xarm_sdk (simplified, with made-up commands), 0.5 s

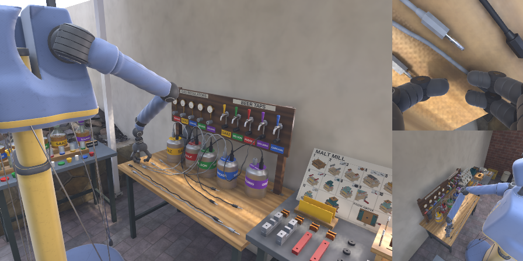R 580 248 20, 15 15 -98, -77 64 -2, 23, tips 0 -23 159, 15 22 160, -15 22 160. Base. Camera -210 -1355 845, 61 73 -31, 77 -63 2
arm.set_servo_cartesian([579.5, 248.2, 19.7, -178.6, 12.0, -129.5])
arm.set_gripper_position(126)
arm.move_thumb(0.0, -23.2, 158.8)
arm.move_index(15.2, 21.9, 159.8)
arm.move_middle(-15.2, 22.0, 159.9)
base.move(0.0, 0.0, 0.0)

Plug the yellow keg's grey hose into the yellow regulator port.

arm.set_servo_cartesian([577.4, 253.4, 45.7, -180.0, 11.0, -113.4])
arm.set_gripper_position(123)
arm.move_thumb(0.0, -23.3, 158.5)
arm.move_index(15.2, 21.8, 159.9)
arm.move_middle(-15.2, 21.4, 159.9)
